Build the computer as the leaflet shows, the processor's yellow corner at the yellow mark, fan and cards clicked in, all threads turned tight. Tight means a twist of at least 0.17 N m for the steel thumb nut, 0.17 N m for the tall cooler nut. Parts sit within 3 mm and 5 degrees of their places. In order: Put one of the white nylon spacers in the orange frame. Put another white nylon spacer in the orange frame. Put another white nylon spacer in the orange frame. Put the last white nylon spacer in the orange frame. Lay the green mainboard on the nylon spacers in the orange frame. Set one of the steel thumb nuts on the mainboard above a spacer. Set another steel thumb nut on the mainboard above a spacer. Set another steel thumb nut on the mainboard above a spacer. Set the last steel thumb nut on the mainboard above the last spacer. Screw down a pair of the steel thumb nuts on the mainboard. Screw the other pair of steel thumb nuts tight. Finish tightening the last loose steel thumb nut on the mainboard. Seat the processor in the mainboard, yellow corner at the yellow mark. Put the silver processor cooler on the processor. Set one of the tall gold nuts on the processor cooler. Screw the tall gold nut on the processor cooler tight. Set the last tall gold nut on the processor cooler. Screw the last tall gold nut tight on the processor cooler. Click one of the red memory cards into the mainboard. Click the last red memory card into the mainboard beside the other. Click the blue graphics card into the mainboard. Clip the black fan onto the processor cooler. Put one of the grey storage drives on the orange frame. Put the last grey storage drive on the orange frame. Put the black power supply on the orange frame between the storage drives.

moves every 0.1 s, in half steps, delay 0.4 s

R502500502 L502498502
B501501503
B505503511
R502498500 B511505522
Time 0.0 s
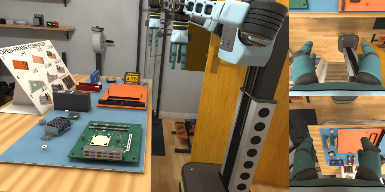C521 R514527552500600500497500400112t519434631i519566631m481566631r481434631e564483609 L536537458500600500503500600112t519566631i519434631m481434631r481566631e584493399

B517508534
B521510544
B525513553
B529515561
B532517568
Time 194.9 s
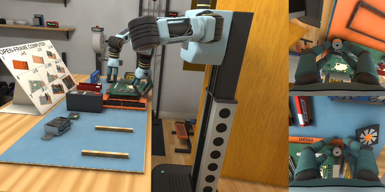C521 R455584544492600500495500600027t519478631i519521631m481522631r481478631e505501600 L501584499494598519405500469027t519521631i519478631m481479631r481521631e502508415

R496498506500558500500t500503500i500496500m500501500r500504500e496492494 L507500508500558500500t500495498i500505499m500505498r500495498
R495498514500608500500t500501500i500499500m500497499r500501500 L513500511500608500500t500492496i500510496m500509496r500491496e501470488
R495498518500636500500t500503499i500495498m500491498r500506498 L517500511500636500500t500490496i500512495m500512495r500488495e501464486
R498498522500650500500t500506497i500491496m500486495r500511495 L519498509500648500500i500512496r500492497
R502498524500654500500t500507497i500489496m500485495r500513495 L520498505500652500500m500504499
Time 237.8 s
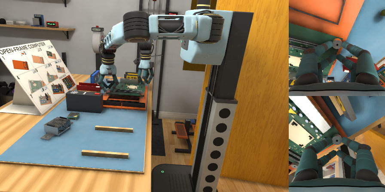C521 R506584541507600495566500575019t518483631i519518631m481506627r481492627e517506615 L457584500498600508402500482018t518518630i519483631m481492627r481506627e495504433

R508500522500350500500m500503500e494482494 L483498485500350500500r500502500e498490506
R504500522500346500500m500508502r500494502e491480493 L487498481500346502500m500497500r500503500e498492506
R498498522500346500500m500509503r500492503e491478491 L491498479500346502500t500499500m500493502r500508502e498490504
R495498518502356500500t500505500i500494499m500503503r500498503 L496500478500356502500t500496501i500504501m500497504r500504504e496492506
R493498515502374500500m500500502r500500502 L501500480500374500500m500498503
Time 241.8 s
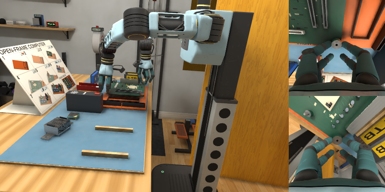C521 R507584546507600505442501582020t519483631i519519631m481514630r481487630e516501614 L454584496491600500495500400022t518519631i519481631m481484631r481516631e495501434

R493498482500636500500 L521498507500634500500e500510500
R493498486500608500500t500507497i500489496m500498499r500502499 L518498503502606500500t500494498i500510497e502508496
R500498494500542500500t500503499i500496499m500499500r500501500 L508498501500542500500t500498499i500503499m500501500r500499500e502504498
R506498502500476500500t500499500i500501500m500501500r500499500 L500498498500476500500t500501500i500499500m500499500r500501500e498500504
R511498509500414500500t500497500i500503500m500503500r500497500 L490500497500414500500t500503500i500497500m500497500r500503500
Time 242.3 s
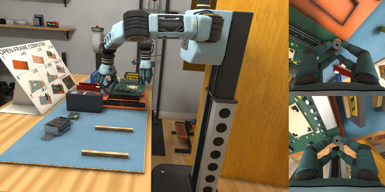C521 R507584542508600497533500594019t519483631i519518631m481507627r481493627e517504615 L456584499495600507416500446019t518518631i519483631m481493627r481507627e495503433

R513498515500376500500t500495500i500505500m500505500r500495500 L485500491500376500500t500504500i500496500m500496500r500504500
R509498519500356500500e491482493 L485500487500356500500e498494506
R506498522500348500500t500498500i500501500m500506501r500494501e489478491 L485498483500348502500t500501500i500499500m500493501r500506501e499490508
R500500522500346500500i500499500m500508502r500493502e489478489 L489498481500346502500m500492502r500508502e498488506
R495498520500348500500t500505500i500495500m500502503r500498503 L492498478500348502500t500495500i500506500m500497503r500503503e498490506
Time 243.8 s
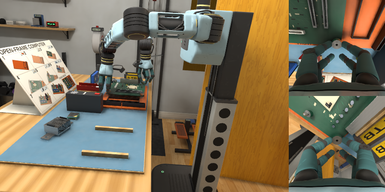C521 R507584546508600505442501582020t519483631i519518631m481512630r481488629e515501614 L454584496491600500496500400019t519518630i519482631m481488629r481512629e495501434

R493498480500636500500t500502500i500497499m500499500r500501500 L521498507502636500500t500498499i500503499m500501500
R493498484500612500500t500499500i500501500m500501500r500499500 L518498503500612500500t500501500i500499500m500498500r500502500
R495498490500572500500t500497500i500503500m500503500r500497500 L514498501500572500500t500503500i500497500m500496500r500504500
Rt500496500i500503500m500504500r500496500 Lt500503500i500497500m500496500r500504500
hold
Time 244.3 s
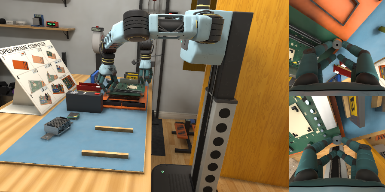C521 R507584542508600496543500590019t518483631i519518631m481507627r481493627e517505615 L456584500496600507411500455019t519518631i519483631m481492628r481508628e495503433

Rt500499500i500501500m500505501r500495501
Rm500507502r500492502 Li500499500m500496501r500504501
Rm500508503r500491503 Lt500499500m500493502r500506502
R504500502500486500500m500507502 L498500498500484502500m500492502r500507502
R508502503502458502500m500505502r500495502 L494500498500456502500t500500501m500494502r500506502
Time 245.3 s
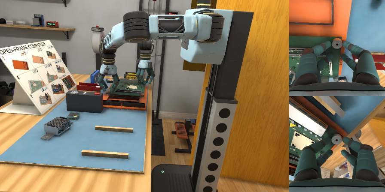C521 R506584540506600493577500564027t518479631i519522631m481519630r481481631e517506615 L458584500499600509400500496026t519521631i519479631m481481630r481519630e495504433

R498498522500346500500 L491498481500346500500
R495500518500356500500t500505500i500495500m500495500r500505500 L494498478500356500500t500496500i500505500m500505500r500496500
R493498515502374500500 L499498480500374500500
R497500508502424500500t500505500i500495500m500495500r500505500 L503498488500424500500t500496500i500505500m500505500r500496500
R500498500500490500500t500501500i500498500m500499500r500501500 L502498498500490502500t500496500i500500499m500505500r500496500
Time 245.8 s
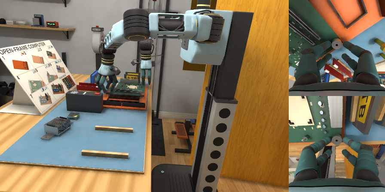C521 R508584544508600500495500600027t518479631i519522631m481521631r481479631e516503614 L454584498493600505443500418027t519522631i519479631m481478631r481521631e495502434

R505498492500558500500t500503499i500493498m500495498r500505498 L503500508500558502500t500499500i500503499m500502500r500499500e500500500
R509498485500608500500t500507497i500489495m500491496r500509496 L505500516500608500500t500496498i500508497m500506497r500495498e500500500
R509500481500636500500t500509496i500486494m500488495r500512495e504510506 L507498520500636500500t500493498i500514496m500510496r500491497e500504500
R506500478500650500500i500487495m500492497 L511498519500650500500t500492497i500515495m500511495r500489496e502508496
R502498476500654500500t500509497i500487495m500494498r500506498 L517498517500654500500t500491497m500508497e502510496
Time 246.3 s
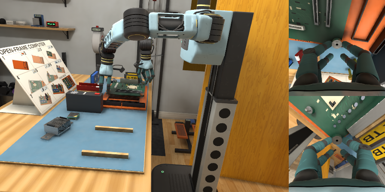C521 R506584547506600506429500571021t518482631i519519632m481517631r481483631e515501613 L453584495491600499513500401021t519519631i519481632m481484631r481517631e495502434

R496498476500654500500m500497499 L521498513500654500500i500514495e502510496
R495498480500644500500 L521498509500644500500e500512500
R493498484500626502500 L520498505500626500500e500510500
R495498490500576502500t500505499i500493498m500499500r500501500 L512498501500576500500t500496499i500507498m500501500r500499500
R502498498500510500500t500500499i500501500m500499500r500500499 L504498500500510500500t500501500i500501500m500500499r500499500
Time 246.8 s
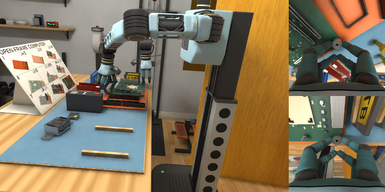C521 R508584543509600499512500599019t518483630i519518631m481507627r481494627e516503614 L455584499494600506430500429019t519518631i519483631m481494627r481508628e495502433

R508498505500442500500t500498500i500502500m500502500r500498500 L494498496500442500500t500502500i500498500m500498500r500502500
R511498513500392500500t500496500i500504500m500504500r500496500 L487498493500392502500t500504500i500496500m500496500r500504500e498496504
R511498517500364500500 L483500489500364502500e498490506
R507498520500352500500i500501500 L483500485500352500500t500502500m500494501r500506501e497488510
R504500522502348500500t501500500m500507502r500492502 L487500483502346500500t500499500m500491502r500508502
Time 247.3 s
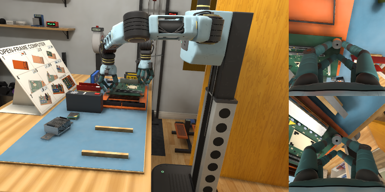C521 R506584540505600494576500565020t518482631i519518631m481507627r481493628e517506615 L458584500500600509400500495019t519518631i519482631m481494627r481508628e495504433

R498500522500346500500m500509503r500491503e491484491 L491498481502346500500t500499500m500491503r500508502
R495498520500356500500t500504500i500496500m500502503r500497503e493480490 L496498478500356502500t500496500i500506500m500499503r500500502
R493498515500374500500t500504500i500496500m500500502r500500502 L501498480500374500500t500496500m500500502r500499502
Rt500504500i500496500r500502501 L501498488500424500500t500496500i500506500m500502501
R502498500502490500500t500501500i500498500r500501500 L502498498500490500500t500499500i500503499r500500499
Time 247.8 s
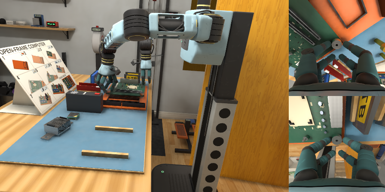C521 R508584543509600499506500600027t518478631i519522631m481511628r481489628e516503614 L455584498493600505434500424027t519522631i519478631m481489628r481513628e495502434

R507500491500558500500t500503499i500493498m500495498r500505498 L503498508500558500500t500497499i500508497m500505498r500495498
R511500485500608500500t500506498i500489496m500490496r500509496 L505498516500608500500t500493497i500512495m500510496r500490496e500504500
R509500481500636500500t500507497i500487495m500489496r500510496 L507498518500636500500t500492497i500514494m500511495r500489496e500504500
R506498478500650500500t500509497i500486495m500491497r500509497 L511498519500650500500t500491497i500515495m500509497r500491497e500508500
R502498476500654500500e504514504 L517498517500654500500i500514495e502510498
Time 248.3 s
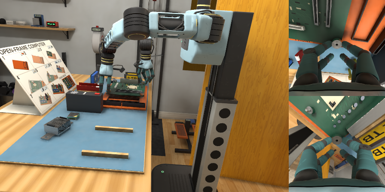C521 R506584547506600506429500571021t519482631i519519631m481515631r481485631e515500613 L454584495491600499513500401021t519518631i519481632m481485631r481516631e495501434

R496498476500654500500 L521498513500654500500r500497499e502510496
R492498478500644500500t500504499i500493498m500498499r500502499 L521498509500644502500t500496499i500507498m500502499r500499499e502508496
R493498484500626500500t500499500i500499500m500500499r500499500 L520498505500626500500t499500500i500499500m500500499r500500499e500510500
R493498488500592500500t500497500i500502500m500502500r500497500 L516498501500592500500t500502500i500498500m500497500r500502500e500508500
R498498494500554500500t500496500i500504500m500504500r500496500 L510498499500554500500t500504500i500496500m500495500r500504500e498504504
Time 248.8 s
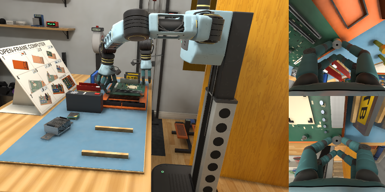C521 R508584544509600500501500600019t519482630i519517631m481506628r481493628e516504614 L455584498493600505438500421018t519518630i519483631m481494627r481507628e495503434

Lm500496500
R502500498
Rt500501500i500500499m500508502r500493502 Lt500499500m500493502r500507502
Rt500501500i500499500m500509502r500491502 Lt500499500m500491502r500508502
R502500500500494502500i500499500m500509502r500491502 L502500498500494500500m500491503r500508503
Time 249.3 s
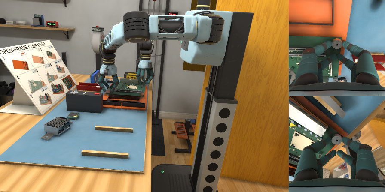C521 R506584540506600493579500562023t519480631i519520631m481508628r481492628e517506615 L458584500500600509400500499023t519520631i519481631m481492628r481508628e495504433

R506500502500470502500t500499501i500500501m500506502r500494502 L498500498500470500500t500501500m500494502r500506502
R508500505500438502500t500499500i500501500m500504501r500496501 L494500498500438500500
R511500511500400500500 L488500497500400500500m500498501r500503501
R511500515500372500500e491482493 L483500493500372500500e500492506
R509500519500354500500 L483500487500354500500e498492506
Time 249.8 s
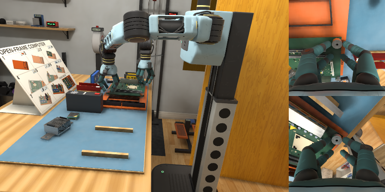C521 R506584540505600493582500557026t519479631i519521631m481517630r481482630e517506615 L458584500500600509400500505026t519521631i519478631m481482630r481517630e495504433

R506498522502348500500 L485498483500348500500m500499500e498486506
R502498522502346500500 L491498481500346500500e500490504
R497498520502348500500t500504500i500496500m500496500r500504500 L493496480500348502500t500496500i500506500m500505500r500495500e498492506
R493498517500366500500 L499498480500364502500e496496506
R493500513500394500500t500504500i500496500m500496500r500504500 L501498484500394502500t500496500i500506500m500505500r500494500e498496504
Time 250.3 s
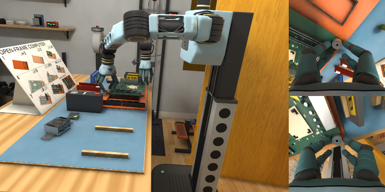C521 R507584542508600497527500596028t519478631i519522631m481521631r481479631e516504615 L455584499495600506420500440028t519522631i519478631m481479631r481522631e495503433

R498498504500458500500t500499500i500501500m500496500r500504500 L501498492500458500500t500499500i500503499m500501500r500498500e500498502
R504498496500524500500t500500501i500499500m500498500r500502500 L502500502500524500500t500497499i500508497m500505498r500495498e500502502
R509498487500586500500t500503499i500495499m500496499r500504499 L503500512500586500500t500494498i500512495m500510496r500491496
R511500481500624500500t500508498i500489497m500492497r500508497 L505500518500624500500t500492497i500514494m500511495r500489495
R509500479500644500500t500510496i500486495m500489495r500511495 L509498519500644500500m500508497e502508496
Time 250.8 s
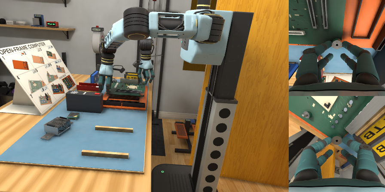C521 R506584547506600506433500574022t519481631i519519631m481518631r481482631e515500613 L454584495491600499508500400021t519519631i519481632m481483631r481517631e495501434

R506500478500652500500t500509497i500486495m500491496r500509496 L515498517500652500500t500491497i500514495m500505498r500494498e502508496
R500498476500654500500i500486495m500494498r500506498 L519498515500654500500e502508496
R496498478500652500500 L521498511500652500500e502510496
R493498480500636500500 L521498507500636500500e500508500
R493498486500606500500t500506498i500489496m500498499r500502499 L518498503502608500500t500494498i500511496r500498499
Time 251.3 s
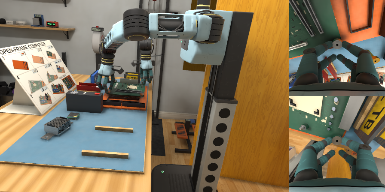C521 R507584545508600503468500595020t519482631i519518631m481512629r481488629e516502614 L454584497492600502467500405019t519518630i519483631m481492627r481508628e495502434

R498498494500542500500t500502499i500497499m500499499r500501499 L508498501500542500500t500498500i500504499m500501500r500499500
R506500502500476500500t500499500i500501500m500501500r500499500 L498498498500476500500t500501500i500499500m500499500r500501500
R511500509500414500500t500497500i500503500m500503500r500497500e496486496 L490498497500414500500t500503500i500497500m500497500r500503500e498496502
R511500515500376500500t500497500i500504500m500504500r500496500e494482494 L485498491500376500500t500503500i500497500m500496500r500504500e498494502
R509498519500356500500e492478495 L483498487500356500500m500497500e499486508
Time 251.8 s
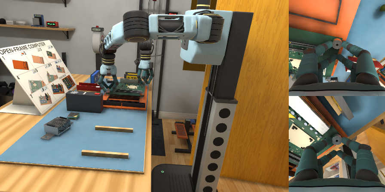C521 R506584540506600494571500570019t519483630i519518631m481507627r481493627e517506615 L458584500499600508401500488018t519518630i519483631m481493627r481506627e495504433

R506498522500348500500i500501500m500504501r500496501e491480491 L485498483500348500500i500498500m500494501r500507501
R502498522500346500500m500507502r500493502 L489498481500346500500m500492502r500509502
R497498520500348500500t500504500i500495500m500503503r500497503 L492498478500348502500t500496500i500505500m500497503r500503503
R493498517500366500500 L499500480500366502500m500499503r500501503
R493500513500394500500m500500502r500500502 L501498484500394502500t500496500
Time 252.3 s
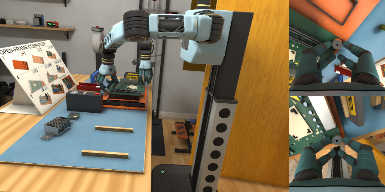C521 R507584543508600498527500596026t519479631i519522631m481510627r481490627e516504614 L456584499495600507420500440025t519521631i519480631m481490627r481510628e495503433

R498500504502458500500t500499500r500501501 L504498494500458500500t500499500i500503499m500499500r500501500
R504500496502524500500t500502499i500495498m500498499r500502499 L502498504500524500500t500497499i500508497m500504498r500496498e498500502
R509498487500586500500t500506498i500490497m500493497r500507497e500506500 L503500512500586500500t500493497i500512495m500509496r500491496
R511498481500624500500t500509497i500487495m500489495r500510495e502508504 L505498518500624500500t500492497i500513495m500510496r500489496
R509498479500644500500 L511498517500644500500t499491497i500514495m500509497r500491497
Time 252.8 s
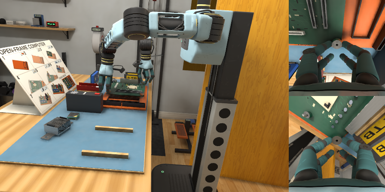C521 R506584547506600506433500574021t519482631i519519631m481514630r481485630e515501613 L454584495491600499508500400021t519519631i519481632m481485631r481515631e495501434

R504498478500652500500i500487496m500494498r500506498 L515498517500652500500e500510498
R500498476500654502500t500508498e506516506 L519498515500654500500m500503499e500510498
R496498476500652502500t500506498i500490497m500498499r500503499e506516506 L521498513500652500500t500494498i500510496m500502499r500498499e498506500
R493498480500634502500t500502500i500497499m500499500r500501500e504514504 L521498507500634500500t500498500i500503499m500501500r500499500
R493498484498612500500t500499500i500501500m500501500r500499500e506512506 L518498503502612500500t500501500i500499500m500499500r500501500
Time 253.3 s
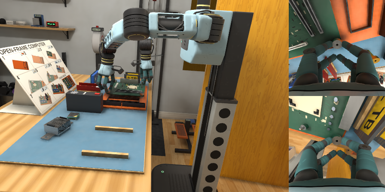C521 R507584545508600502479500598018t519483630i519517631m481507627r481493627e515502614 L454584498492600503457500410018t519518630i519483631m481493627r481507627e495502434

R495498490498572500500t500496500i500503500m500503500r500496500 L512498501502572500500t500503500i500497500m500497500r500503500
Rm500503500 L508498499500538500500t500503500i500497500m500496500r500504500
R500500498500514500500
Rt500501500
Rt500501500m500507501r500494501 Lt500499500i500499500m500493502r500507502
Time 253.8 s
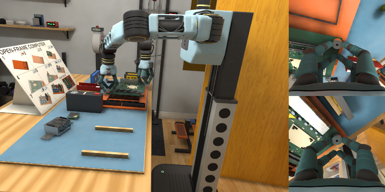C521 R506584540506600494572500570020t518482631i519519631m481507628r481493628e517505615 L458584500499600508401500488020t518519631i519482631m481493628r481507628e495503433

Rt500500501m500509502r500492502 Lt500499500i500499500m500491502r500509502
R506500502500482500500t500499500 L500500500500484500500t500500501m500491502r500509502
R508500505500454500500t500499500 L494500498500454500500t500501500m500494502
R511500509500418500500i500501500m500503501r500497501 L490500497500418500500r500503501
R513500513500386500500m500503501r500497501 L485500493500384500500r500502501
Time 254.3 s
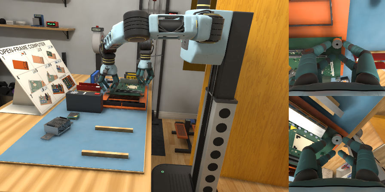C521 R506584540505600493582500557025t518480630i519521631m481510628r481489628e517506615 L458584500500600509400500505026t518521631i519479631m481489628r481511628e495503433

R511500517500362500500t500499500m500503501r500497501e491484491 L485500489500362500500e498492504
R507498520500352500500e489478491 L485498485500352502500m500499500e499486508
R504498522502346500500r500498501e489478491 L487498483500348502500r500501500e498488506
R500498522500346500500e491480491 L491498481502346502500e496492506
R495498520500356500500t500504501i500495500m500496501r500504501 L495498480502356500500t500496500i500505500m500505500r500495500e498496504
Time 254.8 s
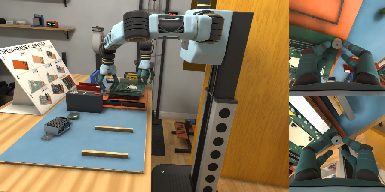C521 R507584541507600495555500584026t518479631i519521631m481519630r481481630e517505615 L457584500497600508406500467027t518522631i519479631m481479631r481520631e495504433

R493498515500376500500t500504500 L499498482502374500500m500505500r500496500e498498504
Rt500505500i500495500m500496500r500505500 L501498488500424500500t500496500i500505500r500496500e500498504
R502500500502490500500t500501500i500498500m500499500r500501500 L502498498500490500500t500501500i500501500m500505500r500495500e500498502
R507500491500558500500t500504499i500494498m500495498r500505498 L503498508500558500500t500498499i500505498m500503499r500496499
R511500485500608500500t500507497i500489495m500490496r500510496 L505498516500608500500t500494498i500510496m500507497r500492497
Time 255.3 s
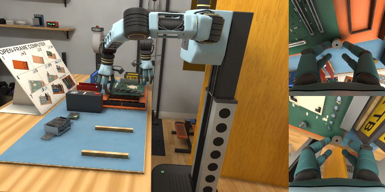C521 R507584546507600504453500588026t518479631i519521631m481521631r481479631e515501614 L454584496491600502484500401026t518521631i519479631m481479631r481521631e495501434

R509498481500636500500t500508497i500486494m500488495r500512495 L509500517500636500500t500491497i500514495m500510496r500490496
R506498478500648500500e506516506 L513498517500648500500i500513495e500506496
R502498476500654500500t500509497i500486495m500494498e506514506 L517498515500652502500t500491498m500507498r500494498e498506500
R496498476500654502500e506514506 L519498513500654502500m500503499e498506500
R495498480500644502500e506514506 L521498509500644502500t500491497i500513495e500508500
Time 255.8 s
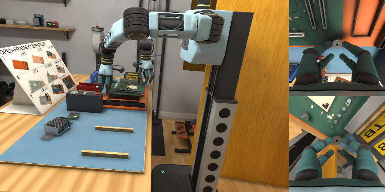C521 R507584546507600505442500582020t518482631i519518631m481516631r481485631e515501613 L454584496491600501496500400021t518519631i519482631m481485630r481515630e495501434

R493498482500626500500 L520498505500626500500
R495498490500576500500t500504499i500493498m500499500r500501500 Lt500496499i500507498m500501500r500499500
R502498498500510500500t500499500i500501500m500501500r500501500 L504498500500510500500t500501500i500501500m500501500r500501500
R508498505500442500500t500498500i500502500m500502500r500498500 L494498496500442500500t500503500i500498500m500498500r500502500
R511498513500392500500t500496500i500504500m500504500r500496500 L487498493500392500500t500504500i500496500m500496500r500504500e498496504
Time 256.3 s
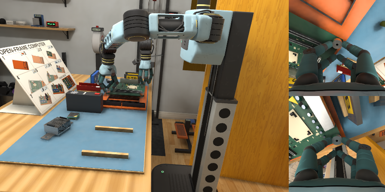C521 R507584541507600496552500585018t518483631i519517631m481506627r481493627e516505615 L457584500497600508407500464019t518518631i519483631m481493628r481507628e495503433

R511498517500364500500e494482494 L483500489500364500500e498492504
R508500522500352500500i500501500e491480493 L483500487500352500500t500501500i500498500m500493501r500507501e499492508
R504498522500348500500t501500500m500508502r500493502e491478491 L487498483500346500500i500499500m500491502r500508502e498490506
R498500522500346500500t501500500i500501500m500509503r500491503e491480491 L491498479500346502500m500491502r500508502e498490504
R495498518500356500500t500504500i500495500m500502503r500498503 L496498478500356502500t500495500i500505500m500500502r500500502e496494506
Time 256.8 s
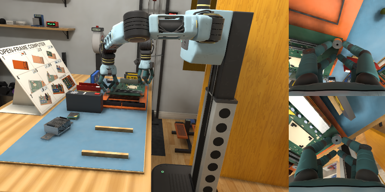C521 R507584541507600496555500584023t518480631i519520631m481508628r481491627e517505615 L457584500497600508406500467023t519521631i519481631m481492628r481509628e495503433

R493498515502374500500t500504500m500500502r500500502 L501498482500374502500m500501502r500499502e498496504
R495498508502424500500t500504500m500497501 L503498488500424500500i500505500e498500502
R500498500500490500500t500505500i500501500r500502500 L502498498500490500500t500499500i500503499e500500502
R507500491500558500500t500502499i500495498m500497499r500503499 L503500508500558500500t500496498i500507497m500505498r500495498e500502500
R511500485500608500500t500505498i500490497m500492497r500508497 L503500516500608500500t500493497i500512495m500510496r500491496e498502500
